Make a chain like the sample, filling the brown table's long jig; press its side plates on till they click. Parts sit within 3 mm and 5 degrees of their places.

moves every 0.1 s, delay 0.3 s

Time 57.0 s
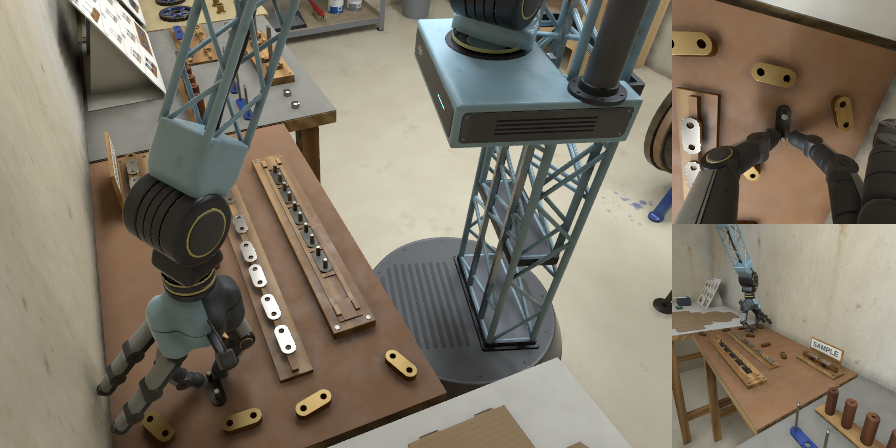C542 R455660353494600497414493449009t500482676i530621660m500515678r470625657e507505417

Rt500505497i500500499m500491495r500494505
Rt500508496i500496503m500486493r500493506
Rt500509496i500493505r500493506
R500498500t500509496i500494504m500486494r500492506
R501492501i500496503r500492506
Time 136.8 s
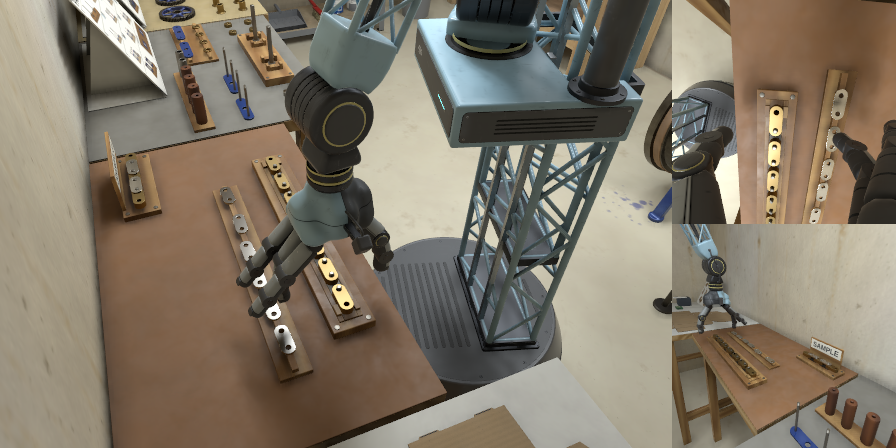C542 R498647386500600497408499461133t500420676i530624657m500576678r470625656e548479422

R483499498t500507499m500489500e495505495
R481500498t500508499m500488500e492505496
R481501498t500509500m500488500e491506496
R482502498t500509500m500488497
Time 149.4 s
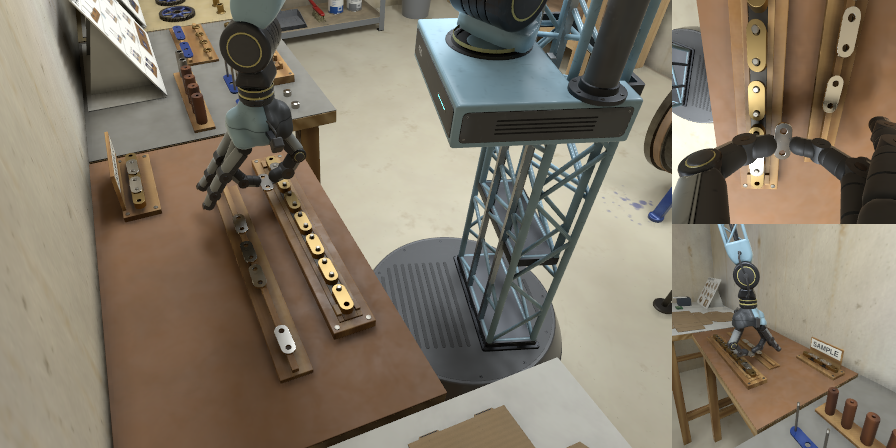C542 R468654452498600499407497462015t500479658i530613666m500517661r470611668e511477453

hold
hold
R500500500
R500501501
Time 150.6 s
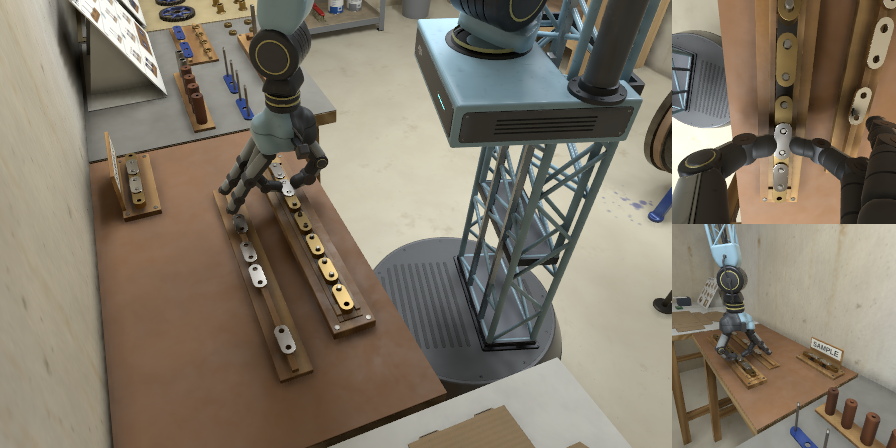C542 R475657452496600498407495464014t500479658i530610668m500517661r470611668e510477455

R500502500
R500504500
R500507500
R500511500
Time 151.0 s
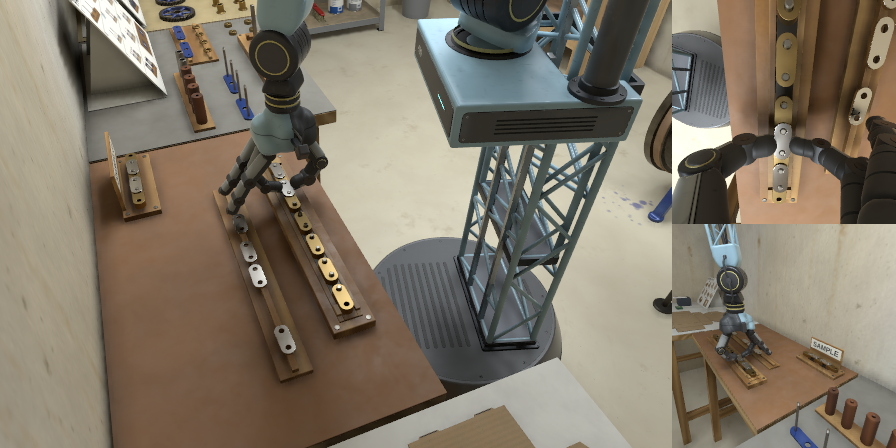C542 R475657452496600498407495464014t500479658i530610668m500517660r470611668e510477455

R500513500
R500515500
hold
R499512499
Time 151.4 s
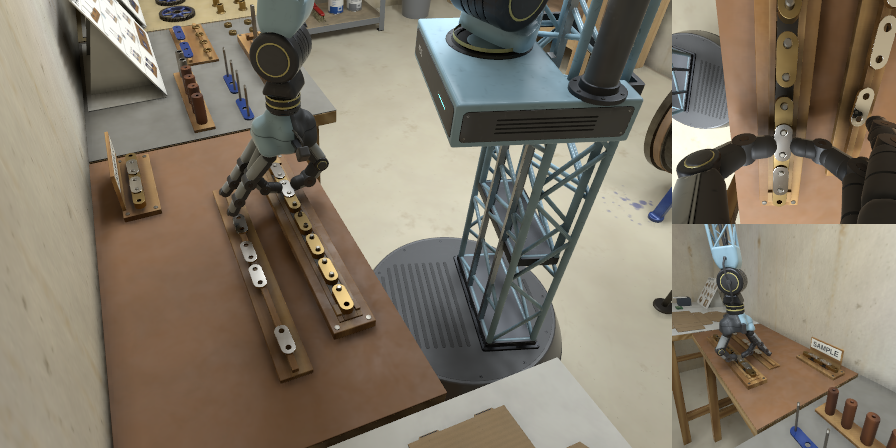C542 R476659452496600498407495464016t500479656i530610668m500518658r470611668e508478456

R499512499
hold
R499511499
R499506499
R499501499
R500497500
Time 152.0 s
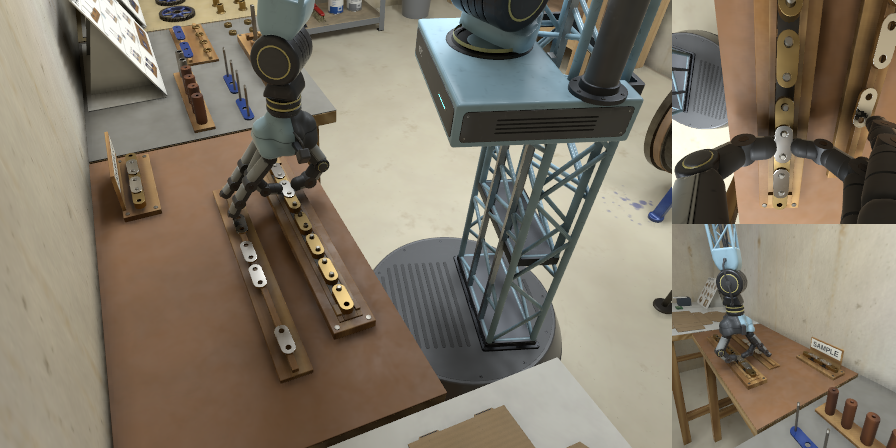C542 R476659452496600498407495464016t500479654i530610668m500518657r470611668e507478456

R500496500
R500497500
hold
hold
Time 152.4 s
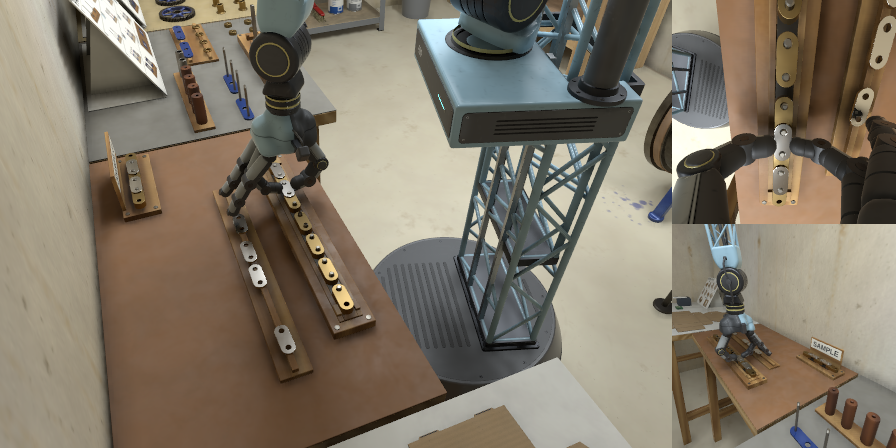C542 R476658452496600498407495464015t500479658i530610668m500517660r470611668e509477456

R500500500t500502499m500497499r500505497
Rt500501500m500499500r500502499
Rt500499500m500501500r500499500
R499499500r500498502
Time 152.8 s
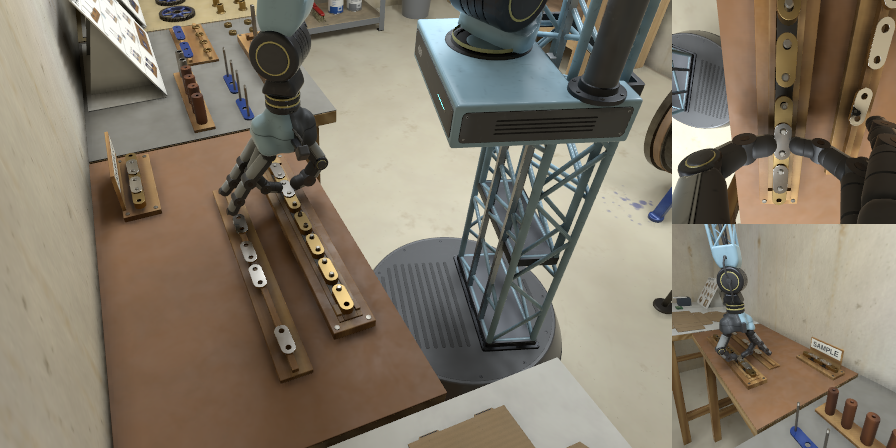C542 R476658452496600498407495464014t500479658i530610668m500516660r470612668e509477455

R496491496t500499500m500502500r500497502
R491484491t500498500m500502500r500501500
R479484480501501500500t500497499m500504500
R469490470501502499500i500506496m500505499r500507495
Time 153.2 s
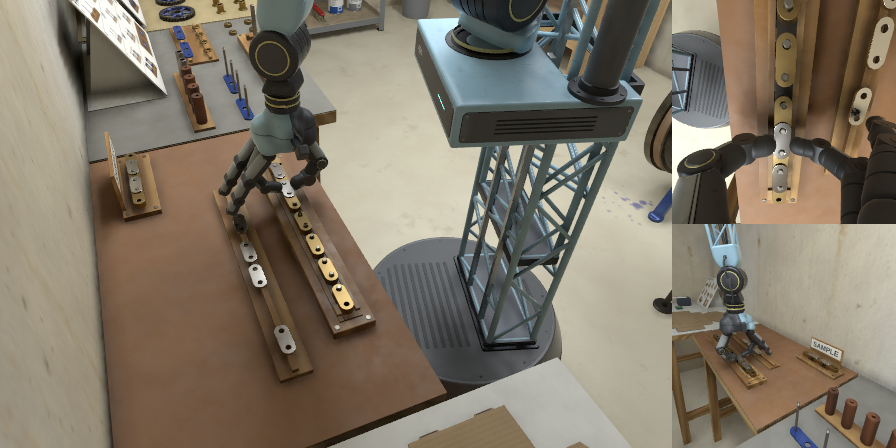C542 R475657452496600498407495464016t500478659i530610668m500517660r470611668e510477455

R464496464501503498500i500510492m500504500r500509493
R465499467t500499500i500511491r500509493
R473502474500502499500i500509493m500501500r500507494
R481503482500501500500t500501500i500506495r500505495
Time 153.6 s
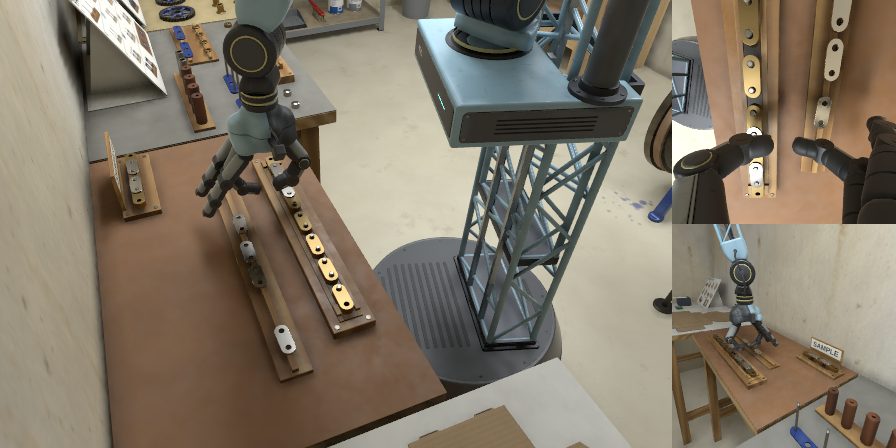C542 R464651440497600499406497466024t500475658i530615665m500522660r470616664e517478443

R490502491t500501500
R497501497i500501499
Rr500502498
hold
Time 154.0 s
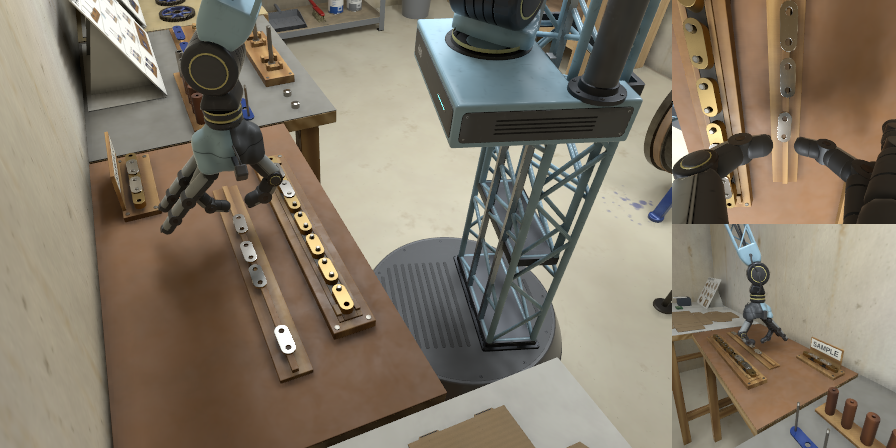C542 R455652432498600500405499468025t500475658i530623658m500523660r470622659e515483437

R500501500
R500508501
R500515501
R500519501
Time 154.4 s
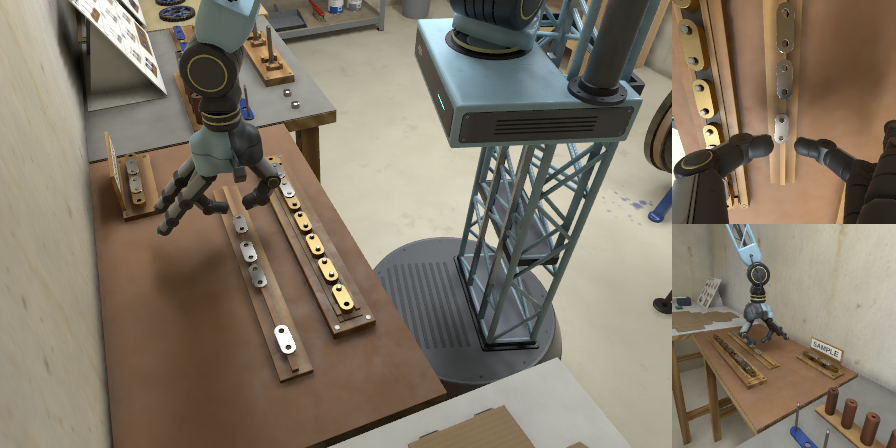C542 R455652431498600499405498467024t500475658i530624657m500523660r470624657e515483437

R501518501
R501514500500499500500
R500510500
R500505500500500500500
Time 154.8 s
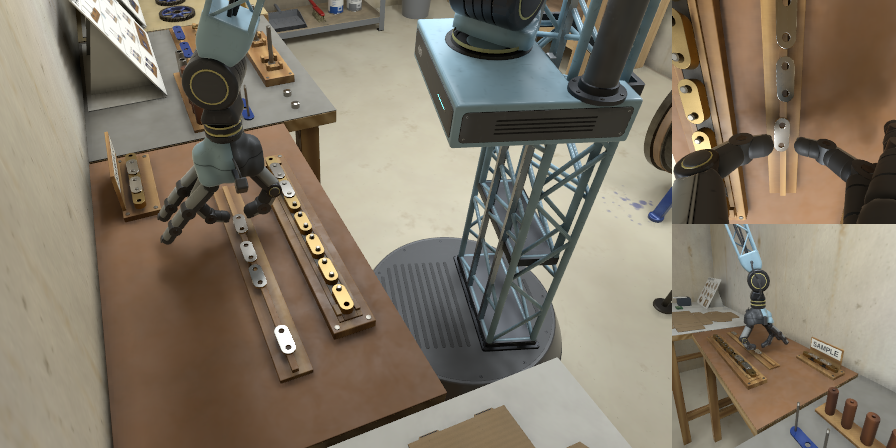C542 R455659431498600500405498467024t500475658i530624657m500523660r470624657e511486436

hold
hold
hold
Rt500502500m500498500
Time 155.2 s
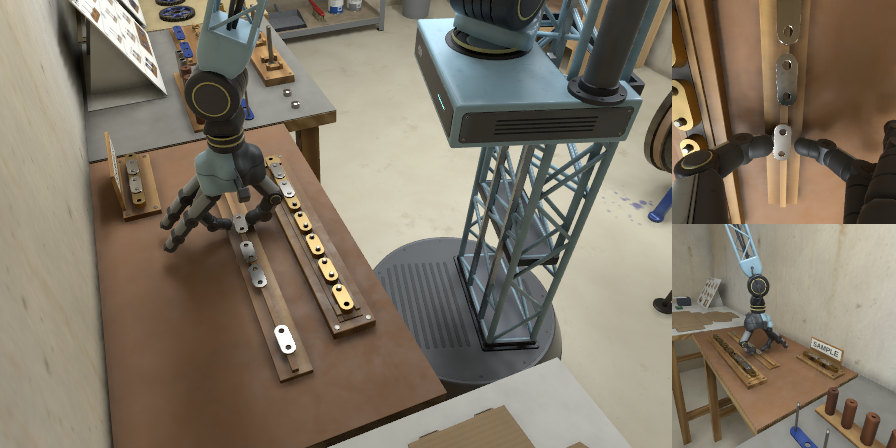C542 R455662432498600500406498467024t500475658i530624657m500523660r470624657e507489435

Rt500505500m500495500
hold
Rt500504500m500495500
Rt500503500m500495500
Rt500499499m500498499r500500501
R500499500t500500499i500495504m500497498r500496504
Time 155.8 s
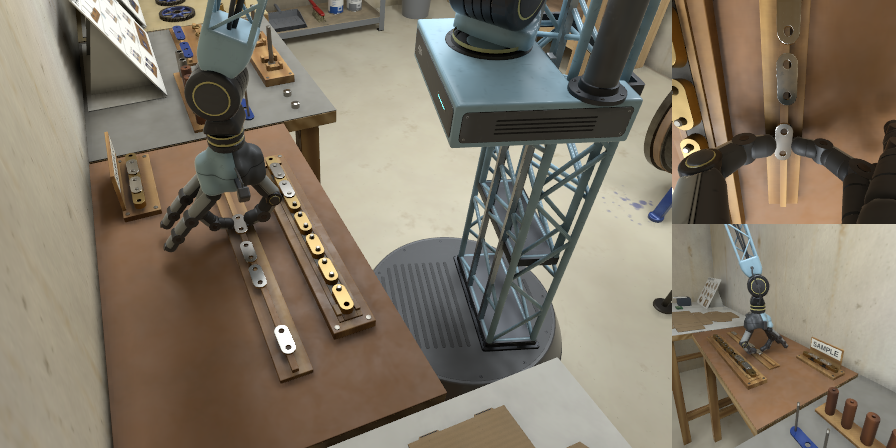C542 R455662432498600500406498467016t500479658i530624657m500518661r470624657e507489435

R500494500t500502499i500493506m500496498r500494505
R502488500t500502499i500493506r500493506
R512483502500499500500i500494505r500493506
R523482504i500493505r500492506
R534486507500498500500i500494504r500495503e523482507
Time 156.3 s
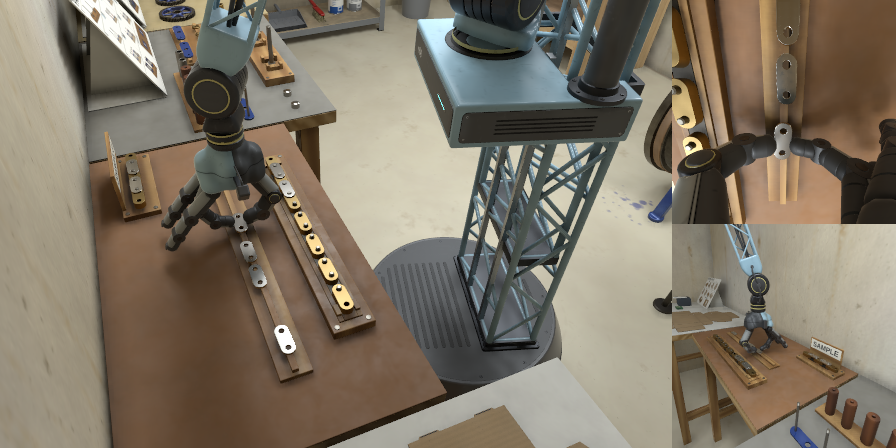C542 R455660432498600500406498467015t500479658i530620661m500517660r470620661e508488435

R541492509500497500500i500495503r500499500
R541497508r500498501
R536499507500498500500
R527502505
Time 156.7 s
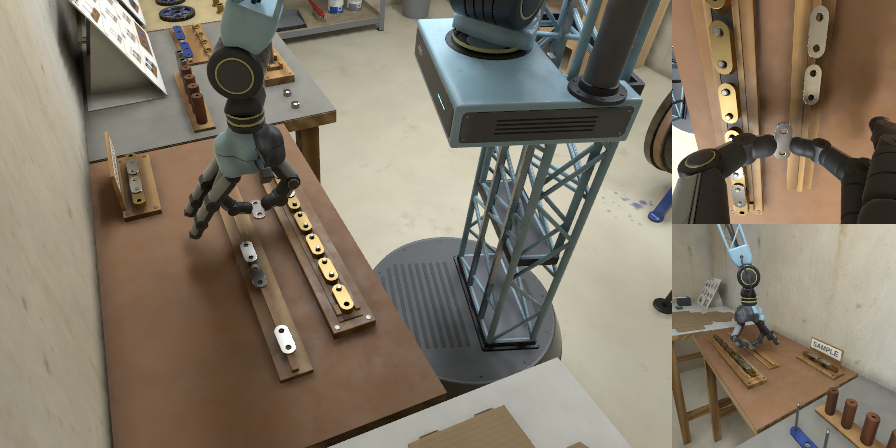C542 R466654434498600499406498465015t500479658i530612666m500517660r470612667e516481438

R519503504
R510502502
R503500501500500499500
hold
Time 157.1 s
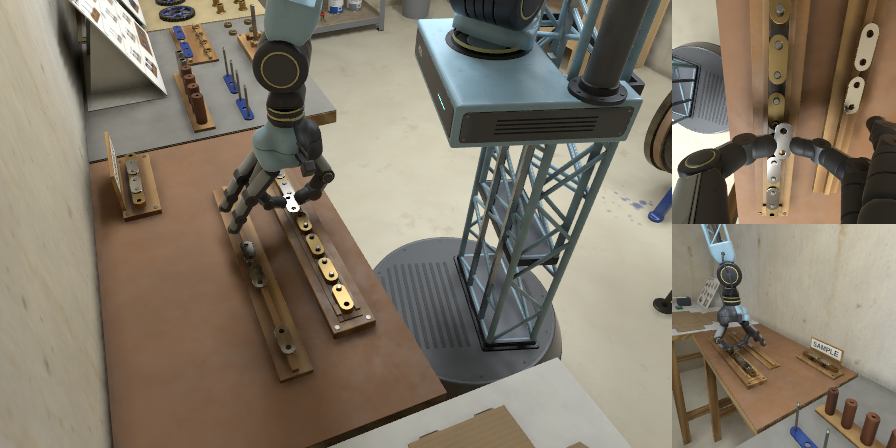C542 R481654437497600499407497463015t500479658i530610667m500517660r470611667e521476443

hold
R500502500498501503500
R500505500497501507500
R500506502498501506500
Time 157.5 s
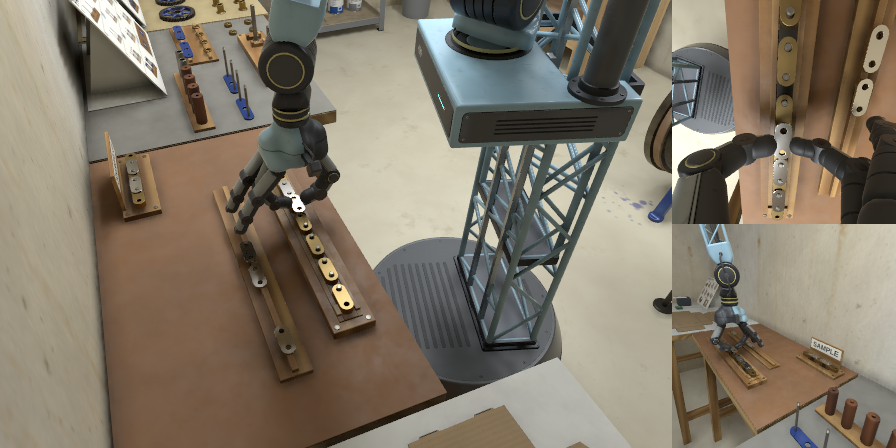C542 R481654437498600499407498462015t500479658i530610667m500517660r470611667e521476443

R501506501
hold
R500502500
hold
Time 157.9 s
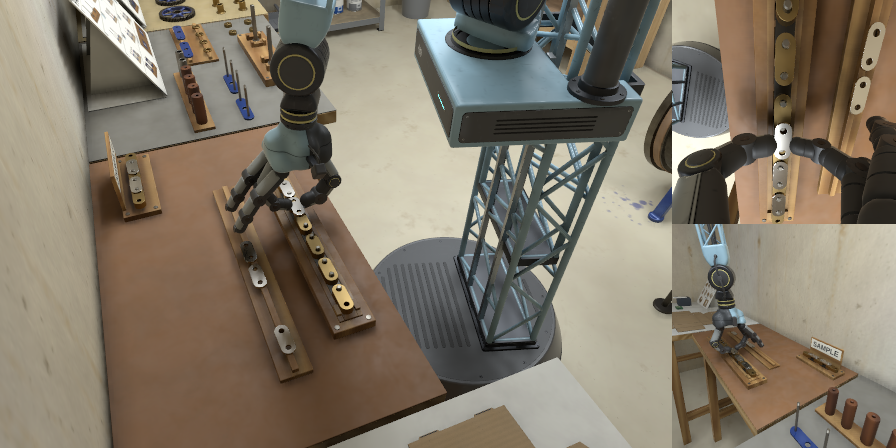C542 R481656437491600497407491464015t500479658i530610667m500517660r470611667e517476447

hold
R499503500
R499505500
R499508500
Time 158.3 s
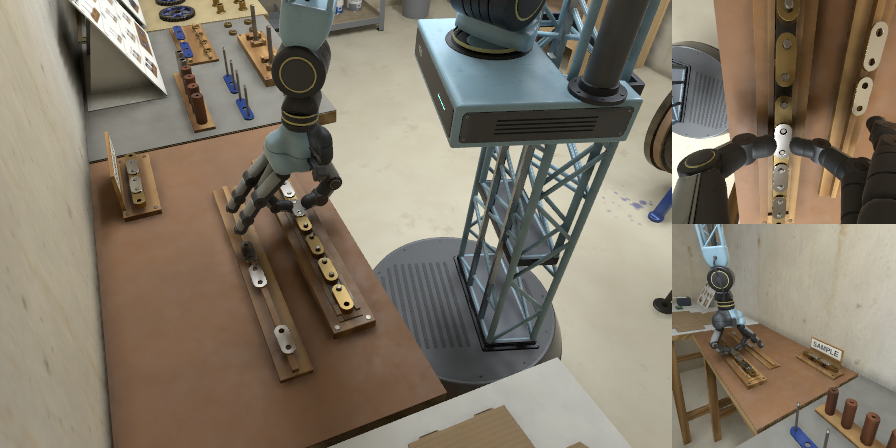C542 R481657437491600497407491464015t500479658i530610667m500517660r470611667e516476448

R500511500
R500513500
R499515500
R499514500
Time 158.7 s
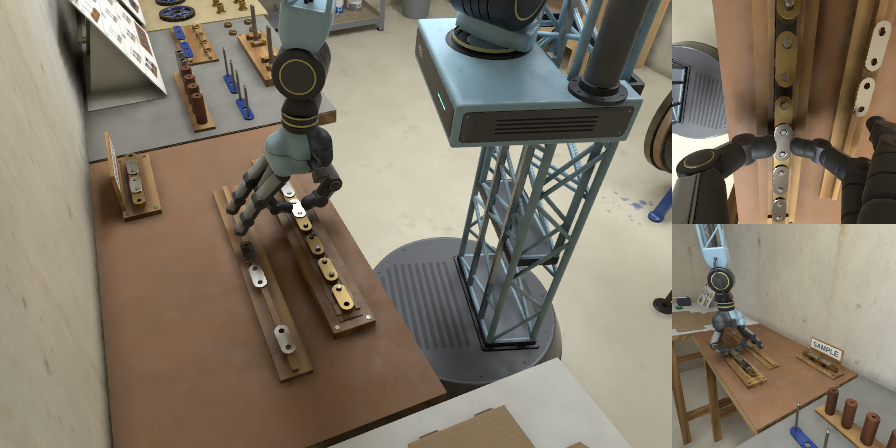C542 R481658437491600497407491464015t500479656i530610667m500517658r470611667e515477448

hold
hold
hold
R499502500
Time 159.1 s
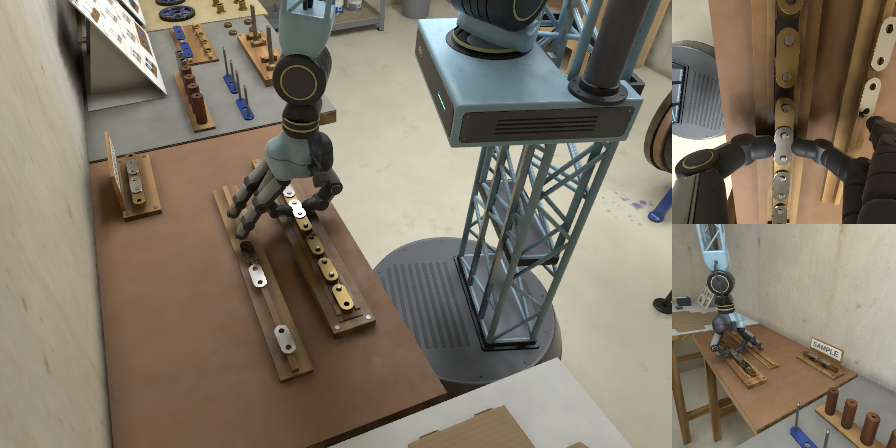C542 R481661437491600497407491464018t500478656i530610667m500519659r470611667e512479448

R499500500
hold
hold
R499501500
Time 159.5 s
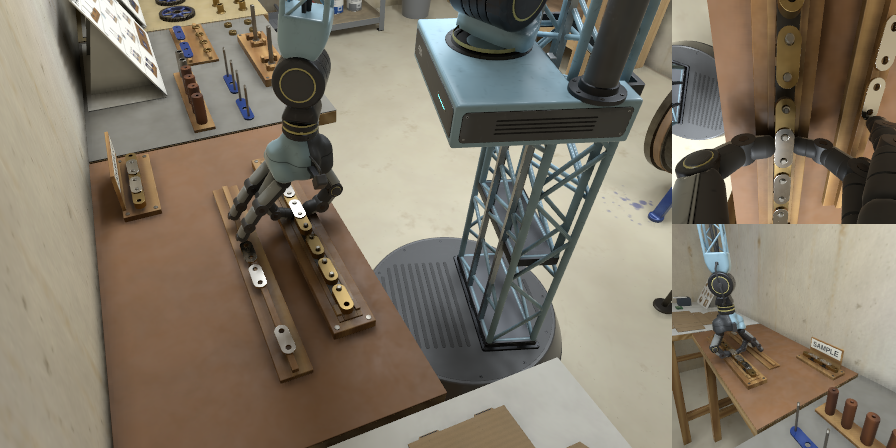C542 R481661437492600497407491464017t500478656i530610667m500519661r470611667e511479448

hold
Rt500502500m500496498
Rt500501500m500499500
Rt500499500m500501500
hold
Rt500499500m500501500
Rt500499500m500501500
Rt500496501m500503500
Rm500503500
Rt500496501
Rt500496501
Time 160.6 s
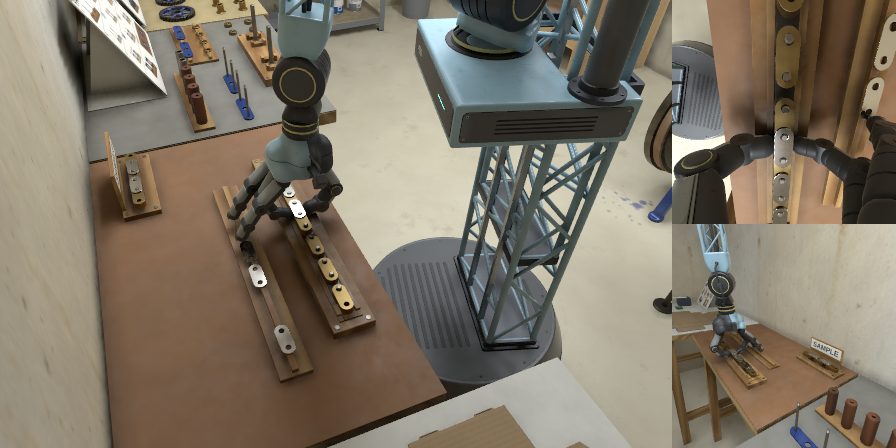C542 R481661437491600497407491464021t500477656i530610667m500521661r470611667e511479448

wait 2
R500499500
R500491500
R501484500i500502499m500501499r500502499
R501487500t500502500i500508495r500507495
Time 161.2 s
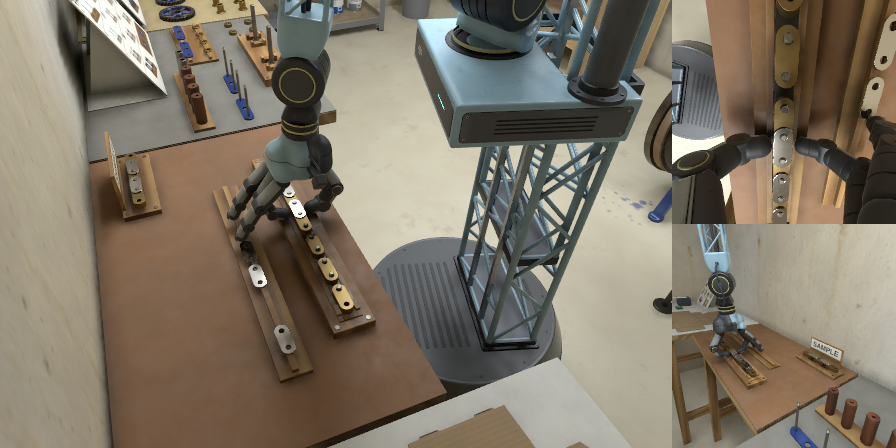C542 R481661437491600497407491464027t500473657i530610667m500523661r470611667e511479448

R501496500500500499500i500510493r500510493
R499501500502499495500i500510493r500510492
R499501499503499492500t500501501i500507494r500507494
R499502499503499494500r500503497
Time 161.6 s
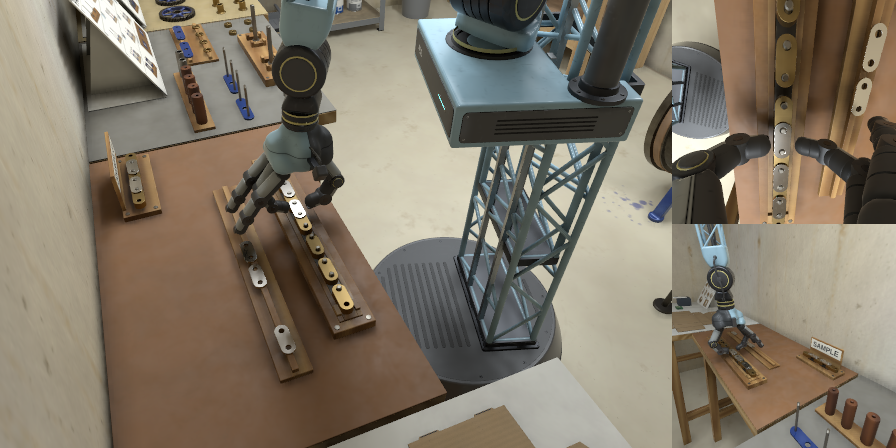C542 R482657437491600496407490464029t500472657i530613666m500524660r470613666e516476448

R499504501i500502498r500505496
Ri500504496r500503497
Rr500504496
Rm500499500
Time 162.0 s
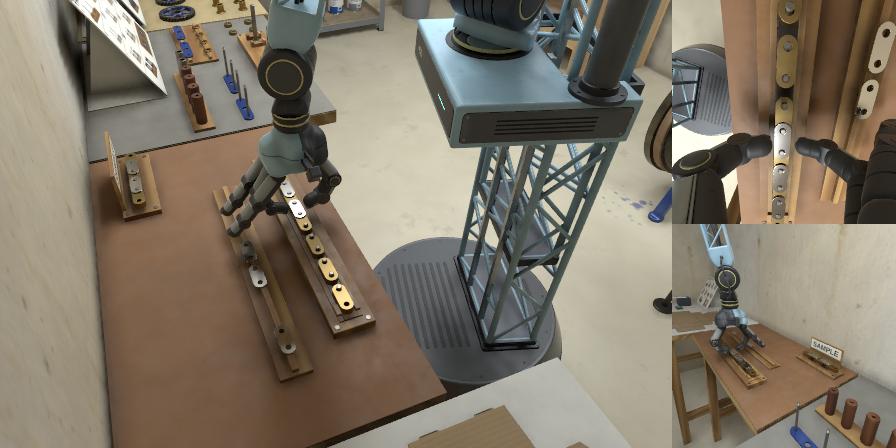C542 R481657437499600500407499463027t500474658i530622660m500524660r470620661e518478442

hold
Rt500502500i500503497m500498500
Rt500505500m500495500
Rm500495500
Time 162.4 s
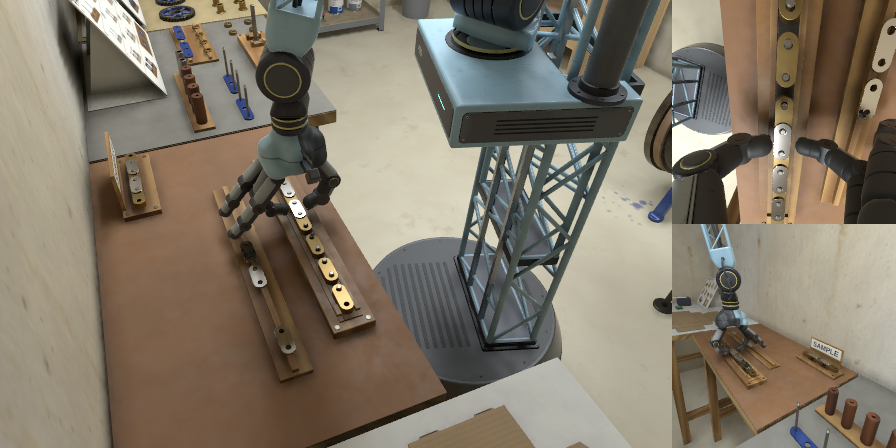C542 R481658437500600500407500463026t500474658i530622660m500523660r470625657e518479441

Rt500504500m500495500
Rt500503500m500495500
Rt500498500m500495500
R500500500m500495500
Rt500501499m500498499r500499501
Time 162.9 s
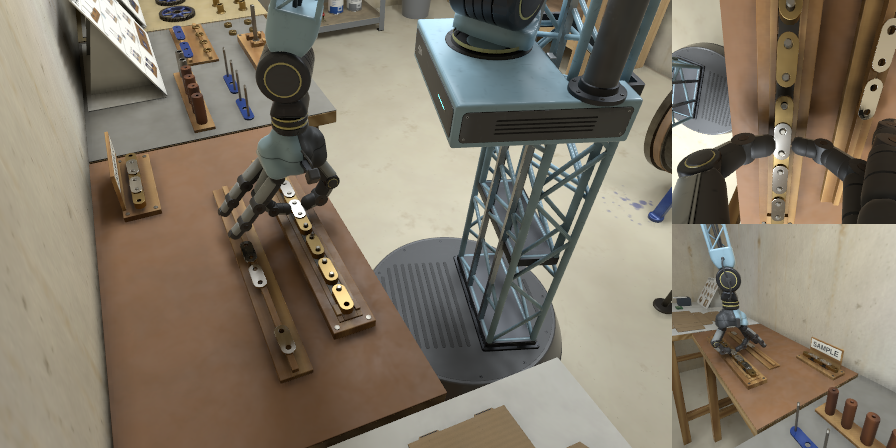C542 R481658437500600500407500463017t500478658i530621661m500518660r470625657e518479441

Ri500501499m500498498r500495505
Rt500504499i500499501m500497498r500493506
Ri500498502r500493506
Ri500498501
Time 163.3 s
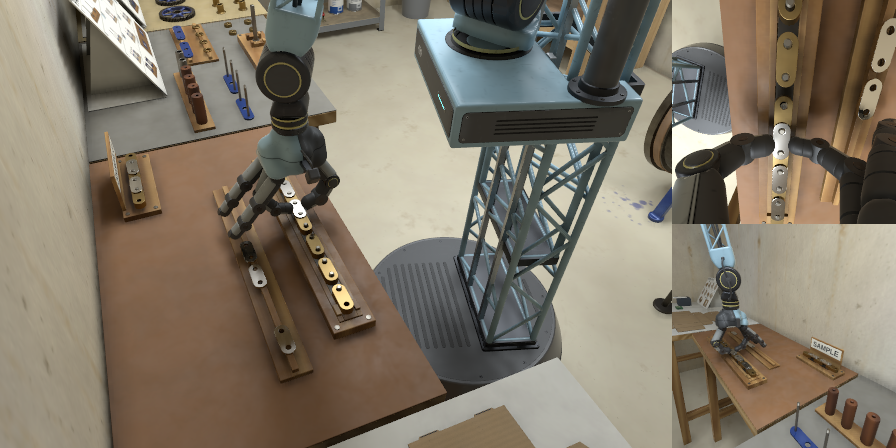C542 R481658437499600500407499463015t500477658i530621661m500515661r470625657e518479441

Ri500498501r500495504
R500499500r500495503
R500498500i500495503
Ri500494504r500497502
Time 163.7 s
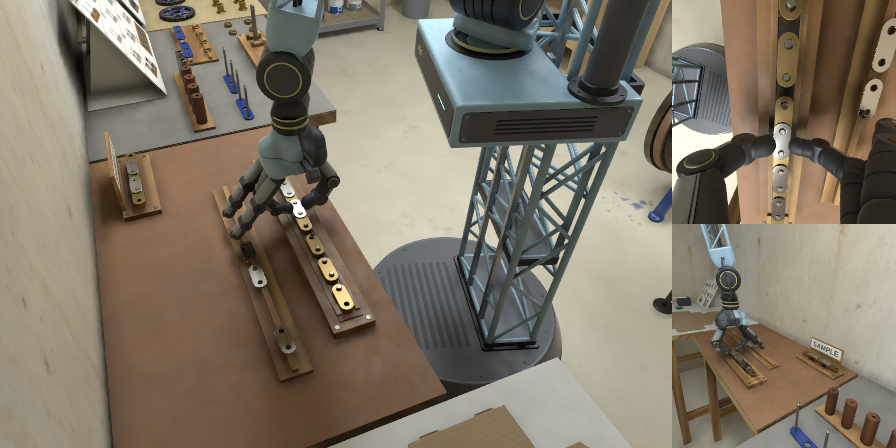C542 R481658437500600500407500463015t500478658i530618663m500516660r470618663e518479441

Rr500498502
hold
hold
R500500500t500501499m500498499r500499500
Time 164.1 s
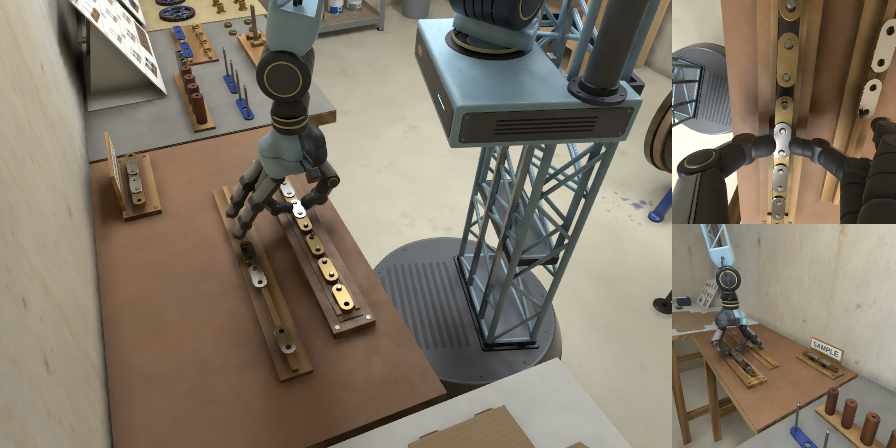C542 R481657437499600500407500463014t500478658i530612666m500516660r470613666e518478441

R500501500t500499500i500501500m500499500r500501499
Rm500501500
R500499500t500499500
R498492498t500498500m500502500
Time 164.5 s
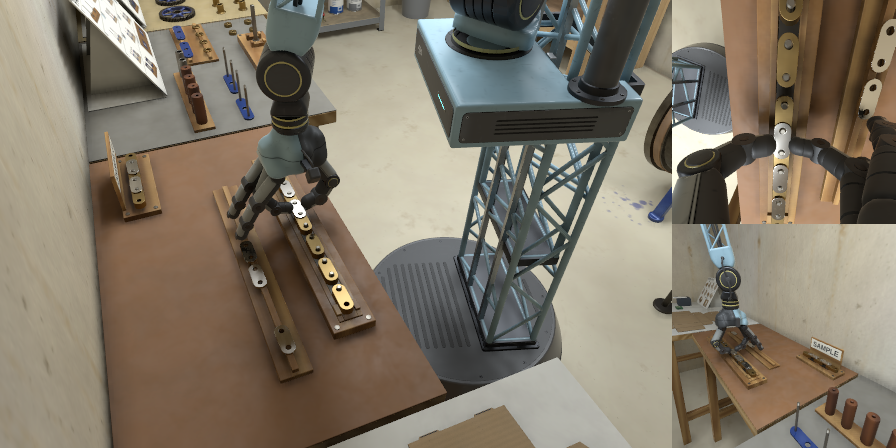C542 R481657437499600500407499463014t500478658i530611667m500516660r470610668e518478441

R495485494t500497500i500503497m500505500r500504497
R487485484t500496500i500507494m500506500r500507494
R478490476t500498500i500509493r500509493
R472495469500500501500i500509493r500509493
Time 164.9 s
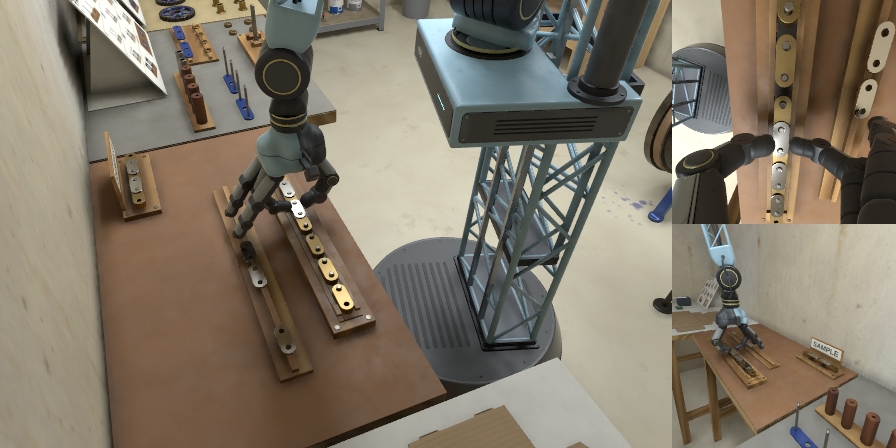C542 R481655436499600500407499462017t500477658i530612667m500517660r470612667e519478441

R471497467t500501500i500506495
R473499469i500504497r500504497
R475501472
R480502479
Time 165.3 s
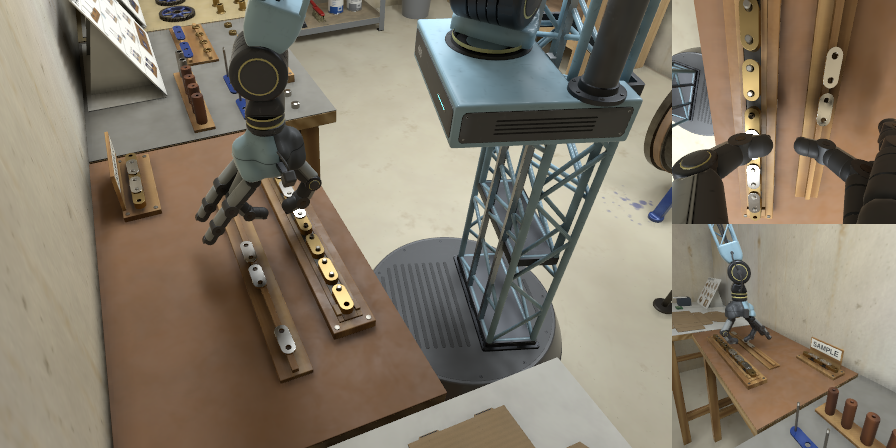C542 R471651425499600500407499463025t500474658i530621660m500522660r470622659e524478436

R487502486499499501500
R494501493
hold
R500500500
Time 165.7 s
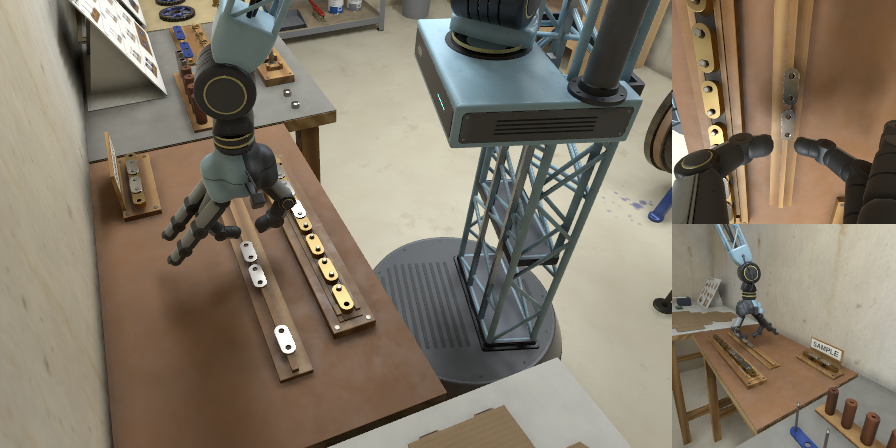C542 R461652414499600500407499462024t500475658i530625657m500522660r470625657e522484429

hold
R500502500
R500508500
R500516501
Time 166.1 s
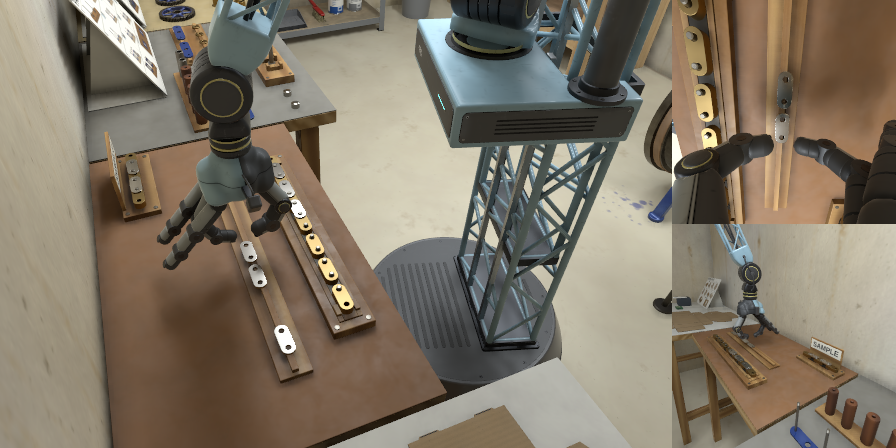C542 R461652413498600499408498462024t500475658i530624657m500522660r470625657e522484429

R499519501
R500518501501501500500
R500514500
R501510500500500500500
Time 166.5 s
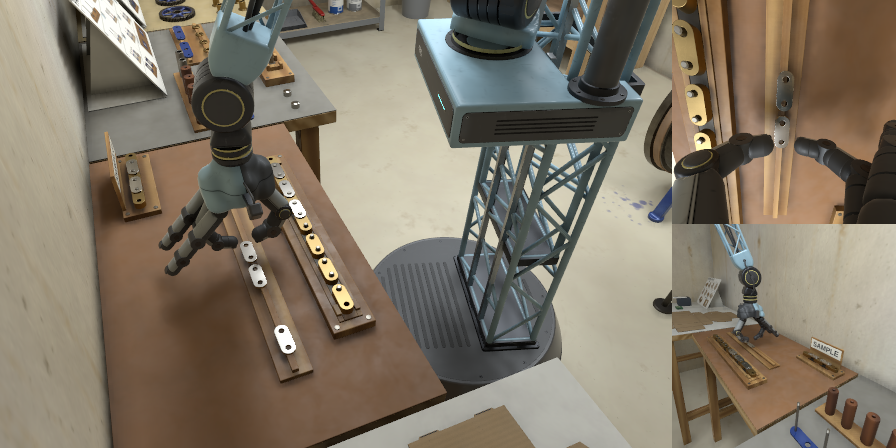C542 R461657413498600499408498462024t500475658i530624657m500522660r470625657e519486428

R500505501
hold
hold
hold
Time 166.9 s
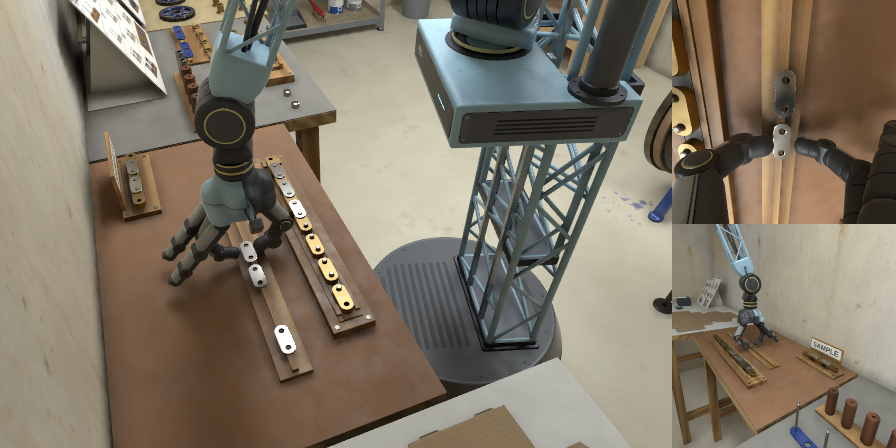C542 R461662414498600500407498462024t500475658i530624657m500522660r470625657e515491425

Rt500502500m500498500
Rt500505500m500494500
hold
Rt500504500m500494500
Rt500499499m500499499
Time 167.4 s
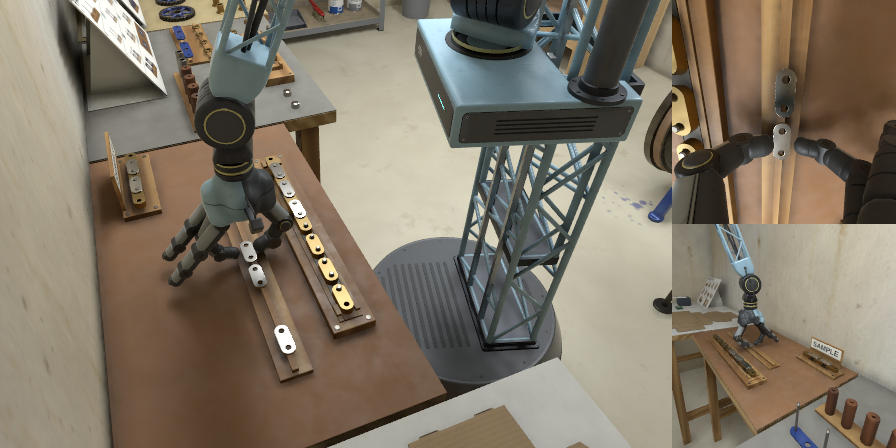C542 R461662413498600500407498462021t500477658i530624657m500521660r470625657e515491425

Rt500500499i500498501m500497498r500498502
Ri500496504r500496504
R501494500t500502499i500495504m500496499r500494505
R503487501i500492506m500497499
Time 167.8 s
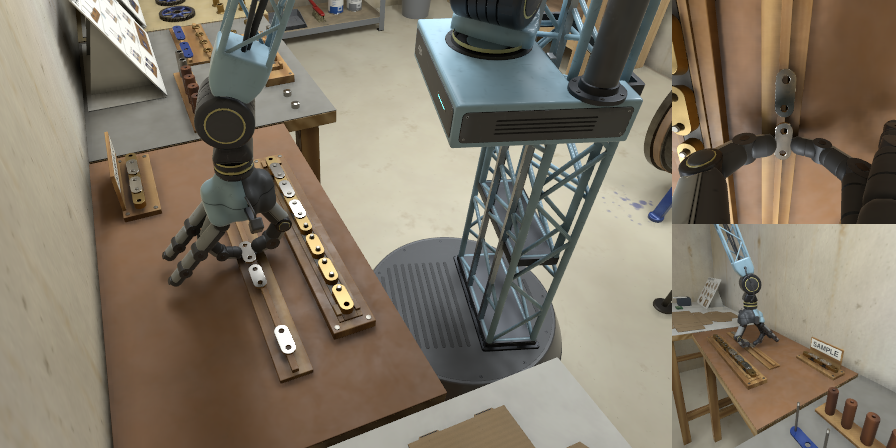C542 R461662413498600500407498462017t500478658i530624657m500518661r470625657e515491425

R512483504m500497499r500496503
R523483508t500502499i500493505r500495503
R533486511i500495504r500495504
R540491513r500494504
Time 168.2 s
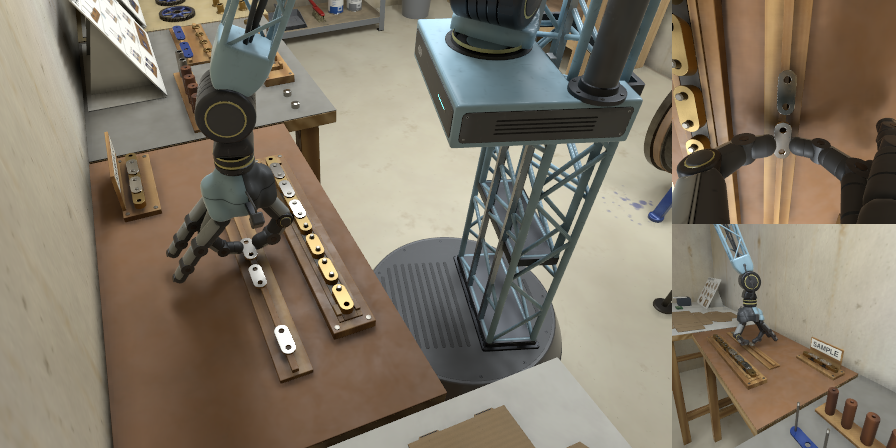C542 R462659414498600500407498462015t500478658i530617663m500516660r470619662e517489426

R540496513
R536499512
R528502509
R519503506
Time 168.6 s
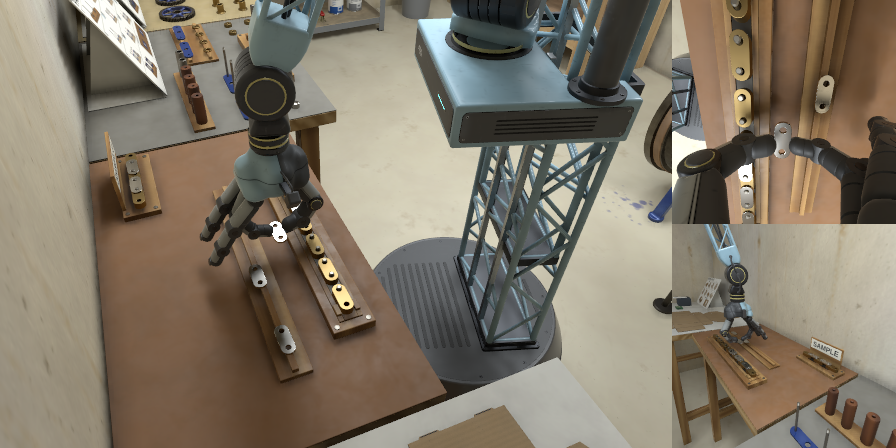C542 R476654419498600500407498462015t500478658i530612667m500516660r470613667e525481431

R509502503
hold
hold
hold
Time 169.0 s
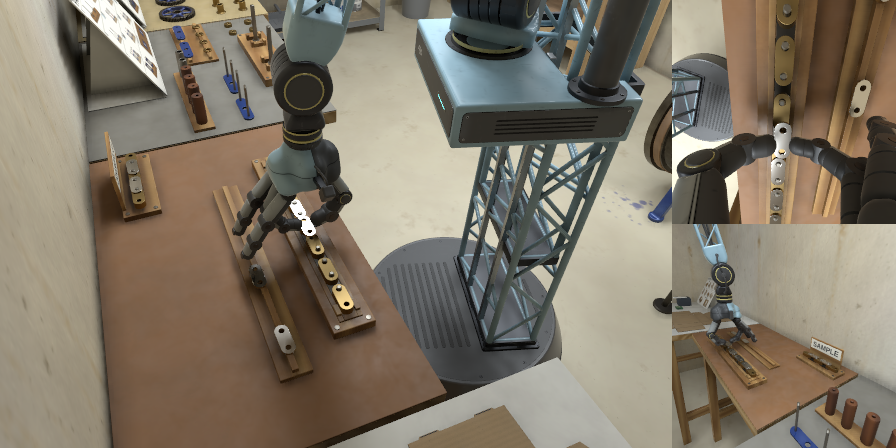C542 R487655422498600500407498462015t500478658i530611668m500516660r470611668e529477434

R500502500501500498500
R499504500503500497500
R499506500
R500506500
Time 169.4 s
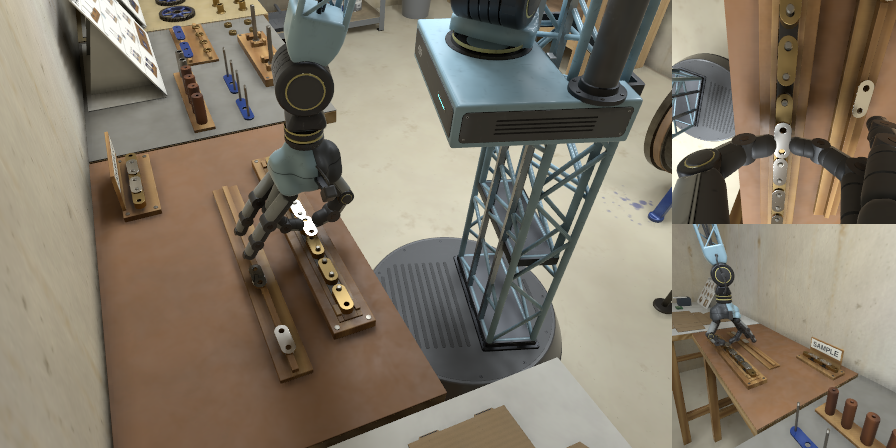C542 R487655422499600500407499462015t500478658i530611668m500516660r470611668e528478434

R500504501
hold
hold
R500502500
